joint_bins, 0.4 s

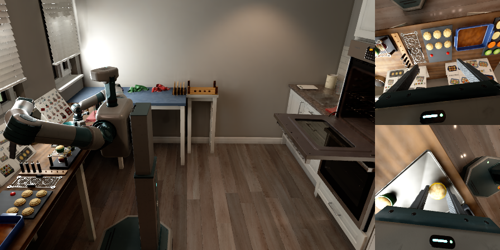R joints 84 78 -102 114 82 -74 -7, 469 -483 29, 0 0 -100, -70 72 0, 54. L joints 146 55 -120 132 -74 77 -110, 479 270 356, 33 -1 -94, 1 100 0, 126. Torso joints 748. Base. Camera -367 1487 1057, -1 -91 -42, -100 1 1

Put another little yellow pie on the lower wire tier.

144 129 143 140 143 100 135 104 128 128 128 128 128 128 128 252 128 128 128 128
